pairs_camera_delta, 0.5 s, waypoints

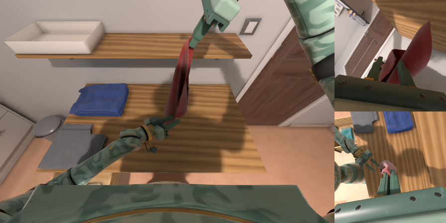R 74 -201 347, -41 40 82, 2 -89 45, 3. L 28 37 550, 78 -33 53, -62 -35 70, 38. Base. Head 0 54. Camera 1479, 0 -58 -81

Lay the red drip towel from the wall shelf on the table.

R: position x=+0 y=+0 z=+0 rotation rx=+0.0 ry=-0.1 rz=-0.1 grip=-3 | L: position x=+14 y=-7 z=+7 rotation rx=+0.1 ry=+0.0 rz=+0.0 | base forward=+0 left=+0 turn_left=+0.0
